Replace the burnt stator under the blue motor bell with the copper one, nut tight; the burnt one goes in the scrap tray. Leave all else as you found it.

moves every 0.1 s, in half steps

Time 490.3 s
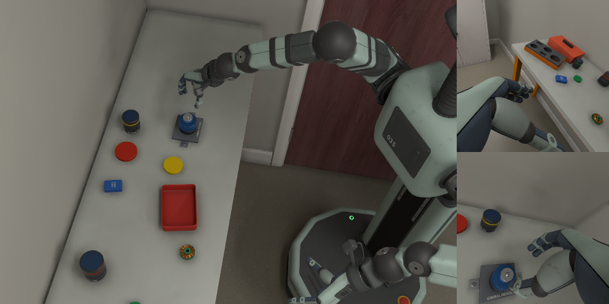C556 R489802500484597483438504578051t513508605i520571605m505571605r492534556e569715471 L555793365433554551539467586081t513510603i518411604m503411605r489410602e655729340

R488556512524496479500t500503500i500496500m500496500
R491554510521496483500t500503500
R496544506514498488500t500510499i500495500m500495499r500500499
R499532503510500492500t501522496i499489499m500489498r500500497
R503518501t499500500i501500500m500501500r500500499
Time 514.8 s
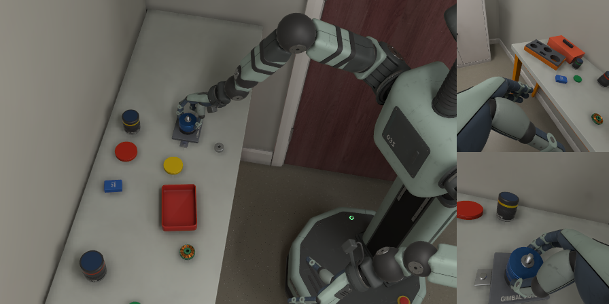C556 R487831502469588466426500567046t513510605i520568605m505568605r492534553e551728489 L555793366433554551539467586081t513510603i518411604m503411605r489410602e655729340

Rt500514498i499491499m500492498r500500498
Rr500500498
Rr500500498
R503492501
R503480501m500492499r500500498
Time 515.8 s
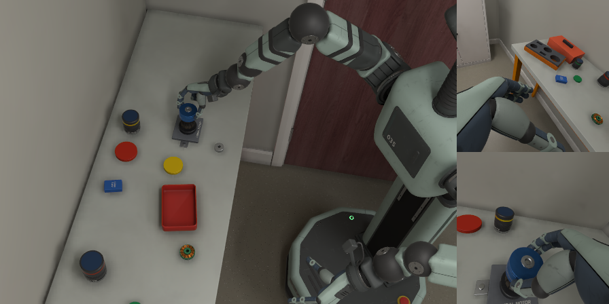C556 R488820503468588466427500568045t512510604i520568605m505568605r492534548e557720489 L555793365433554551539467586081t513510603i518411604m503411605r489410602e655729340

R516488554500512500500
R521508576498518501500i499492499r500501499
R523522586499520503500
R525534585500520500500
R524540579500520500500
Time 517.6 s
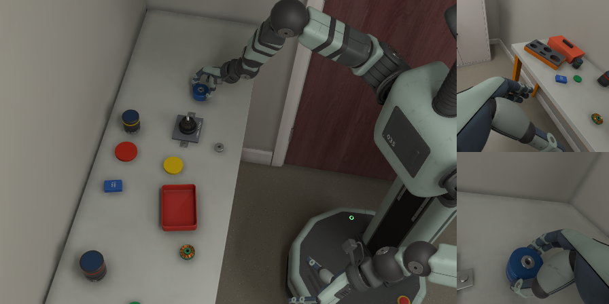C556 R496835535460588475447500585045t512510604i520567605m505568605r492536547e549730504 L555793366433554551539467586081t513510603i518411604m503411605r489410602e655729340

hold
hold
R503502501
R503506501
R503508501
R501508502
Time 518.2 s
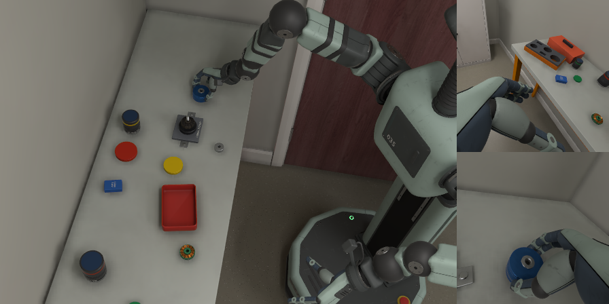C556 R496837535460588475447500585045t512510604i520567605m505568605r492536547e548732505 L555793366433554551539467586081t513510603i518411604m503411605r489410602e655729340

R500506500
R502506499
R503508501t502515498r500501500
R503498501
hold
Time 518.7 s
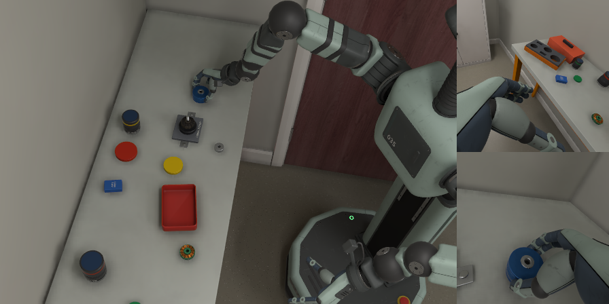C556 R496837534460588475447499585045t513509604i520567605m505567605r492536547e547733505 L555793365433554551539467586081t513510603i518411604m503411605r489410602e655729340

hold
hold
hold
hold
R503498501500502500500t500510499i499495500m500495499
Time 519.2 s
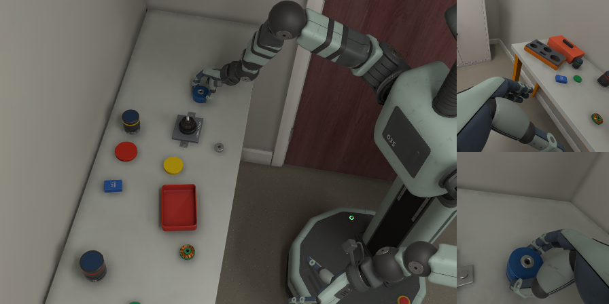C556 R496838535460588475447500585045t513509604i520567605m505567605r492537547e548732505 L555793366433554551539467586081t513510603i518411604m503411605r489410602e655729340

R503498501500504500500t500502500i500499500m500499500
Rt500499500i500501500m500501500
hold
Rt500499500i500501500m500501500
Ri500501500m500501500
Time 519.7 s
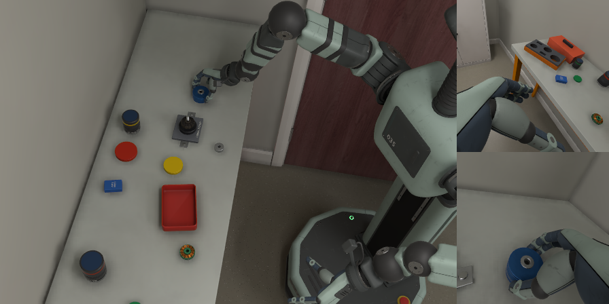C556 R496837535460588476448500585050t512507604i520569605m505569605r492537547e548732504 L555793366433554551539467586081t513510603i518411604m503411605r489410602e655729340

Rt500497500i500504500m500504500
Rt500495500i500506500m500506500r500499503
R500498500500498500500t500496500r500498505
R500496500t500498500r500498505
R503482501r500499505
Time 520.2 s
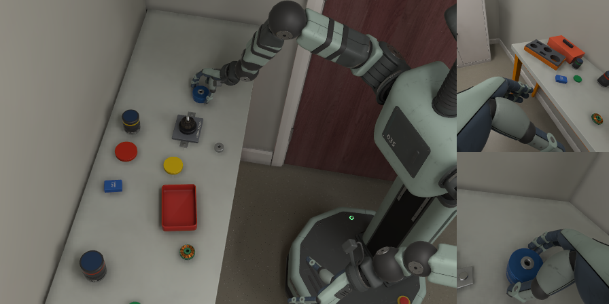C556 R496837535460588476447500585059t512503604i521575605m505575605r492534552e548732504 L555793366433554551539467586081t513510603i518411604m503411605r489410602e655729340

R502468499498498501500r500499504
R501456491
R497448482500496500500
R489444453502488499500r500500501
R482448425500482500500t500503500i499498500m500498500
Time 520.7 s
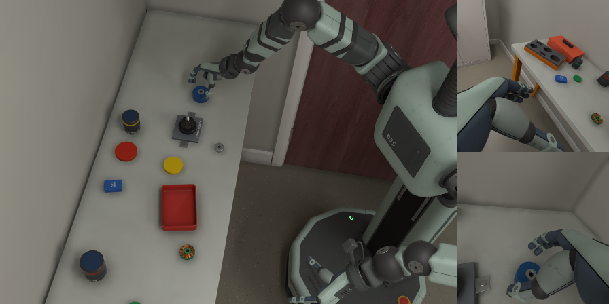C556 R494824527462588473442500581060t512503604i520575605m505575605r492534555e554722501 L555793366433554551539467586081t513510603i518411604m503411605r489410602e655729340

R476456410500478500500t500505500
R474466407500476500500t501510500i499495500m500496500r500500498
R477478412500478500500t500502500i500499500m500499500r499500500
R482492425500482500500t500498500r500500501
R489510453498488501500r500500501
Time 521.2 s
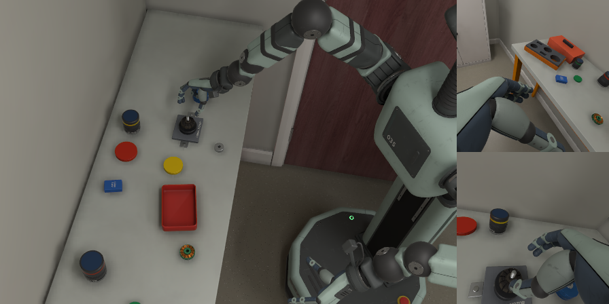C556 R488818505467588467428499569051t513508604i520572605m505572605r491534555e559718491 L555794365433554551539466586081t513510603i518411604m503411605r489410602e655729340

R496522480
R499516498t500499500
R501506502
R503500501500500500500
hold
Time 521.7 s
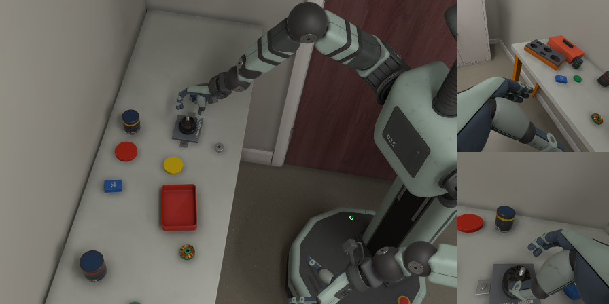C556 R487821502468588465427500568054t513506604i520573605m505573605r492534555e557720490 L555793366433554551539467586081t513510603i518411604m503411605r489410602e655729340

R503500501
R501512502
R501524502t500502500i500498500m500498500
R501532502t500506500i500495500m500495500
R501534502i500495500
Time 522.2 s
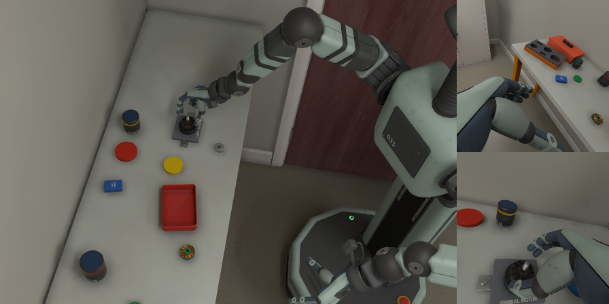C556 R487827502468588466427500568048t513509604i520570605m505570605r492534555e554724490 L555793365433554551539466586081t513510603i518411604m503411605r489410602e655729340

R503534503t500505500i500495500m500495500e482530492
R503528501t500504500i500495500m500495500e485526491
R503514501t500504500i500495500m500495500
Rt500504500i500495500m500495500
Rt500504500i500495500m500495500
Rt500504500i500501500m500501500
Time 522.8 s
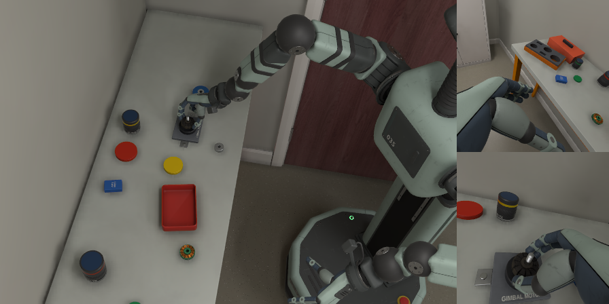C556 R487831502468588466427500568036t513515605i520563606m505563606r492534555e551728489 L555793366433554551539467586081t513510603i518411604m503411605r489410602e655729340

Rt500504499i500498499m500498499
Rt501514498i499493499m500493498r500500498
Rt502522494i499487497m500487496
Rt502523493i499486497m500486496r500500497
Rt502524493i498485497m500486496
Rt501524493i498486497r500500498
R503496501r500500498
R503486501r500500498
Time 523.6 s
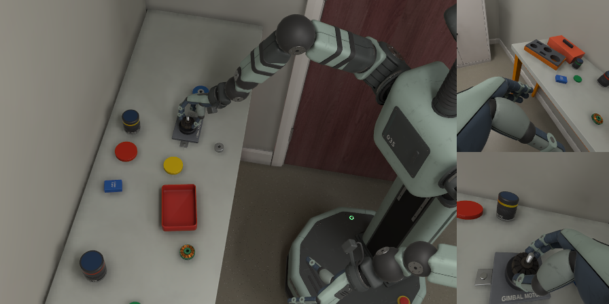C556 R487831502468588466427500568033t513517604i520562605m506562605r492534551e551728489 L555794366433554551539466586081t513510603i518411604m503411605r489410602e655729340

R502474499
R503460501r500500498
R503450501
R503444503t505525493m499486495r500501498
R504448498500498500500
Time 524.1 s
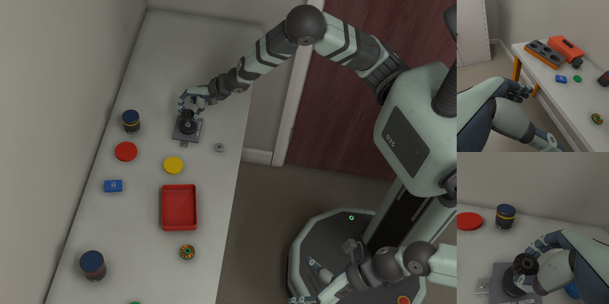C556 R487823502468588465427500568033t511517604i520561605m505562605r492534549e556721489 L555793366433554551539467586081t513510603i518411604m503411605r489410602e655729340

R502458480500494500500
R499472457500492500500
R495488431500486500500m500487496r500501499
R493504410500480500500
R494510403499480498500
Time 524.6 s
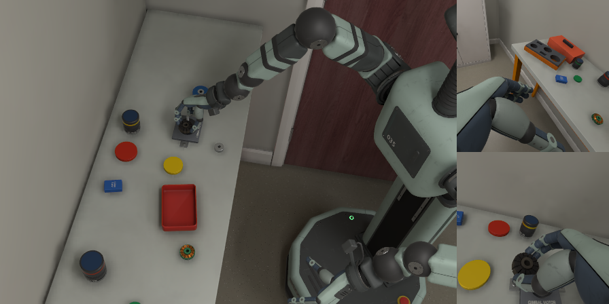C556 R486817487472588462419500559033t513517604i520562605m505562605r492535547e560718483 L555794365433554551539466586081t513510603i518411604m503411605r489410602e655729340

R495508400499480498500
R496508402500478500500e502520454
R495510405498478501500
R494512403498480501500
R494514403500480500500
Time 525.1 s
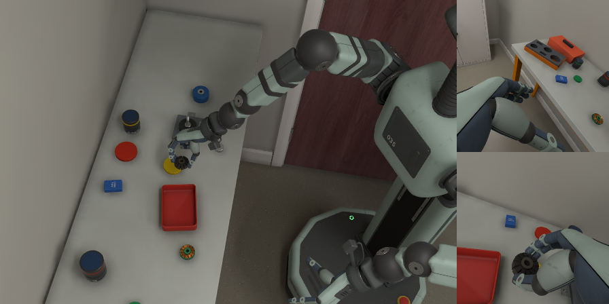C556 R485820459480588457409500542033t513517604i520562605m505562605r492536547e561723472 L555793365433554551539467586081t513510603i518411604m503411605r489410602e655729340

R495516405500480500500
R493516410498480501500
R495518426498484501500
R499522444500488500500
R500526470500492500500
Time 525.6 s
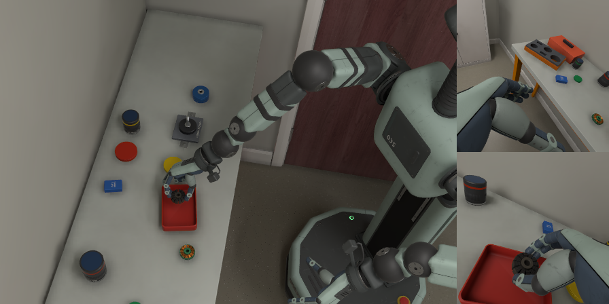C556 R483826435488588455403500526033t513517604i520562605m505562605r492536547e560732464 L555794365433554551539466586081t513510603i518411604m503411605r489410602e655729340

R501526491t501525492
R501516502
hold
hold
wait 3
R500498504
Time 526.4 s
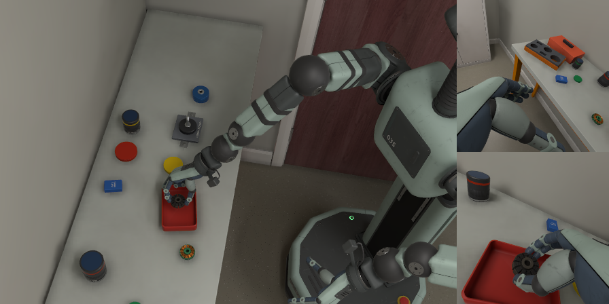C556 R483829435488588454403500525033t512517604i520561605m505562605r492536547e558735464 L555793365433554551539466586081t513510603i518411604m503411605r489410602e655729340

hold
hold
hold
R501502502
R499504503
R496506502
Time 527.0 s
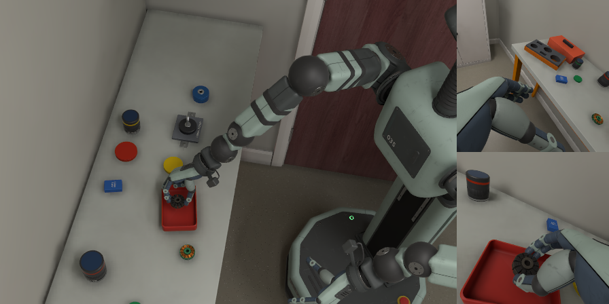C556 R483830435488588454403500525033t512517604i520561605m505562605r492536547e558735464 L555794365433554551539466586081t513510603i518411604m503411605r489410602e655729340

R494506502
R497508503
R499508503
R501508502
R501508502
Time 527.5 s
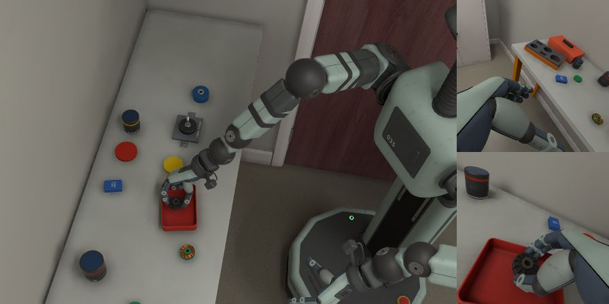C556 R481832435488588455403500525033t512517604i520561605m505562605r492536547e556738464 L555794365433554551539466586081t513510603i518411604m503411605r489410602e655729340

R502508504
R502508504
R503510501
R503510501
R501508502
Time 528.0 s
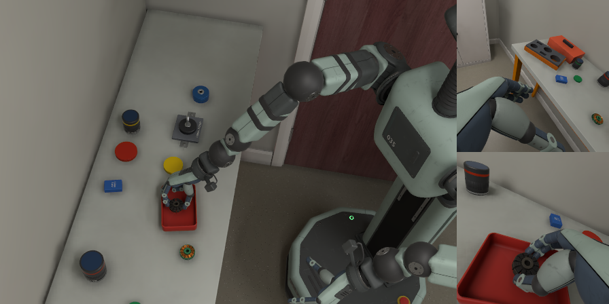C556 R482835435488588455403500525033t512517604i520561605m505562605r492536547e556740464 L555793365433554551539466586081t513510603i518411604m503411605r489410602e655729340

R501508502
R502508504
R503510503
R501498502
hold
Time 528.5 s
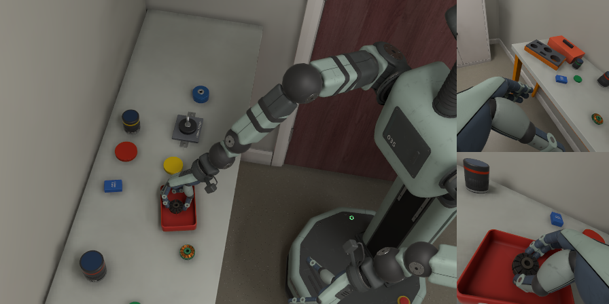C556 R481837435488588454403500525033t512517604i520561605m505562605r492536547e555741464 L555793365433554551539467586081t513510603i518411604m503411605r489410602e655729340

R501498502
hold
hold
hold
Rt502524493i499488497m500488496
R502498504500502500500t501512498i499494499m500494499
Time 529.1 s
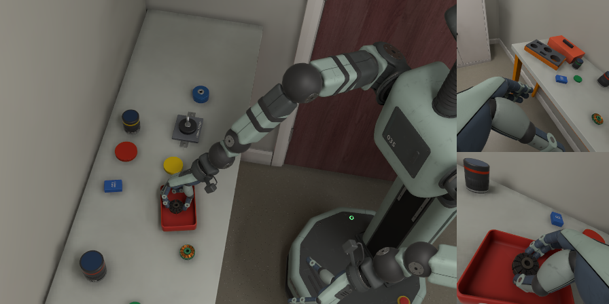C556 R481837435488588455403500526033t512517604i520561605m505562605r492536547e555741464 L555793365433554551539466586081t513510603i518411604m503411605r489410602e655729340

Rt500499500i499500500m500499500
R503496501i500501500m500501500
Ri500501500
Rt500501500i500501500m500501500
Rt500499500i500502500m500502500
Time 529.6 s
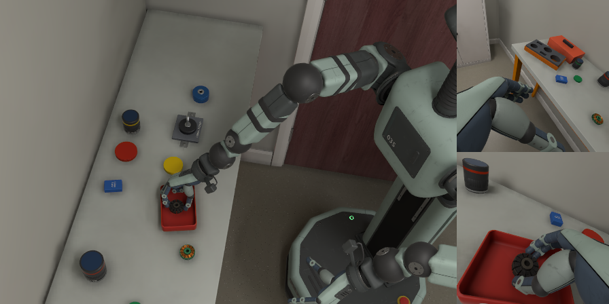C556 R482836435488588455404500526037t512514604i520563605m505564605r492536547e555741463 L555794365433554551539466586081t513510603i518411604m503411605r489410602e655729340

Rt500495500i500505500m500505500r500500501
Rt501494500i500506500m500506500r500499504
Rt500497500i500503500m500504500r500498505
R501494502500498500500r500498505
R501482502t500501500r500499504
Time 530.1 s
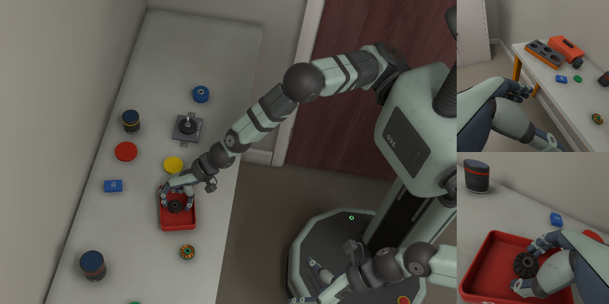C556 R482836435488588455403500525047t512510604i520568605m505569605r492534553e555741463 L555794365433554551539466586081t513510603i518411604m503411605r489410602e655729340

R502470504r500500503
R501458502m500499500
R503454497500494500500
R505466485500484500500r500500501
R506482474498474501500t500498500i500502500m500501500
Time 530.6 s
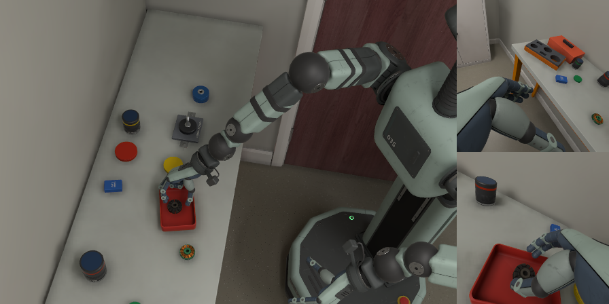C556 R482826432492588454402500517046t512510604i520568605m505568605r492534555e558734465 L555793365433554552539466586081t513510603i518411604m503411605r489410602e655729340

R507492465498466501500m500502500
R508498462500464500500
R508500462500464500500
R508500462499464498500t500499500i500501500m500501500
R510500461497464499500t500498500i500502500m500502500
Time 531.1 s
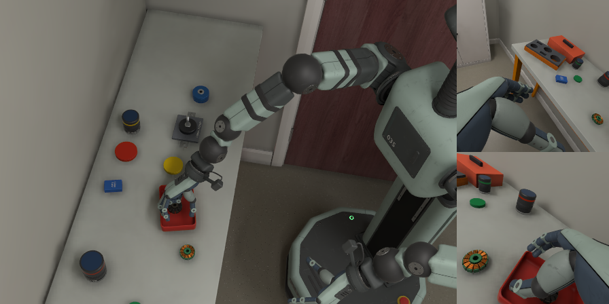C556 R485826421508588454401500483050t512508604i520570605m505570605r492534556e555737467 L555794365433554551539466586081t513510603i518411604m503411605r489410602e655729340

R510502461498462501500
R508502462500462500500
R508502462500464500500t500499500i500501500m500501500
R510502461498464501500t500498500i500502500m500502500
R511502459497464499500
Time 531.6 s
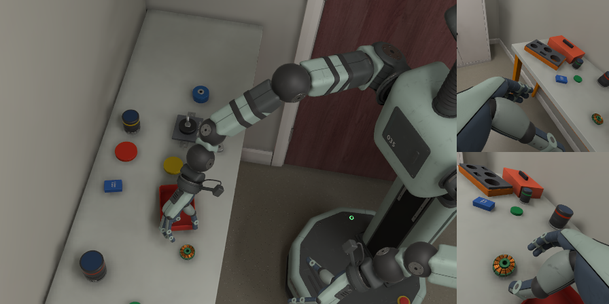C556 R487827411522588459412500452053t512507604i520572605m505572605r492534556e550747469 L555794365433554551539466586081t513510603i518411604m503411605r489410602e655729340

R509504464497466499500
R508510468498472501500
R508518482500482500500
R506524493500490500500
R504514498
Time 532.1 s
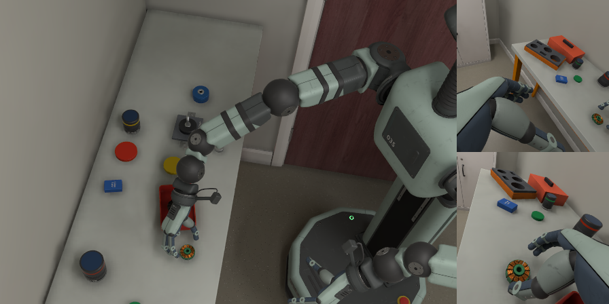C556 R489831403531588465425500434056t512505604i520573605m505574605r492534556e546763471 L555794365433554551539466586081t513510603i518411604m503411605r489410602e655729340

hold
R503498503
hold
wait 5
R505500502
R506504500
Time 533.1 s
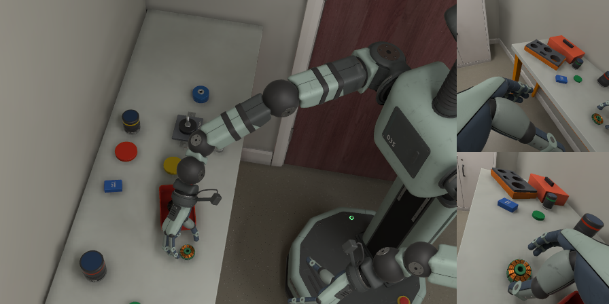C556 R489832403531588465425500434056t512505604i520573605m505574605r492534556e546764471 L555794365433554551539466586081t513510603i518411604m503411605r489410602e655729340

R506506498
R506508498
R506510500
R505510502
R504508505
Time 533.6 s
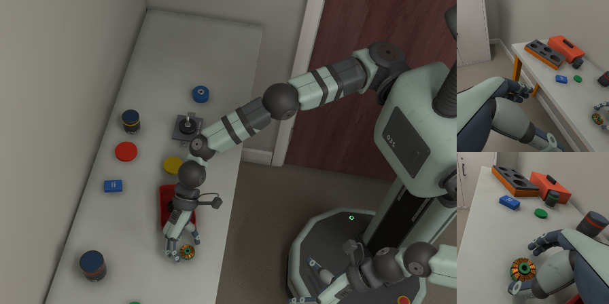C556 R490835402531588465425500434056t512505604i520573605m505574605r492534556e547766470 L555794365433554551539466586081t513510603i518411604m503411605r489410602e655729340

R504508505
R503510503
R503510503
R503510503
R503508503
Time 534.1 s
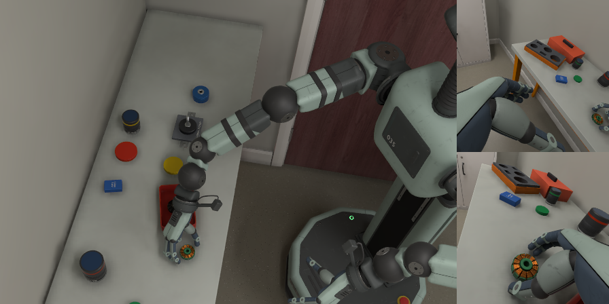C556 R489838402531588465425500434055t512505604i520573605m505573605r492534556e547769470 L555793365433554551539466586081t513510603i518411604m503411605r489410602e655729340

R503498503
hold
hold
Rm500501500
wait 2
R507496506t500502500i500499500m500499500
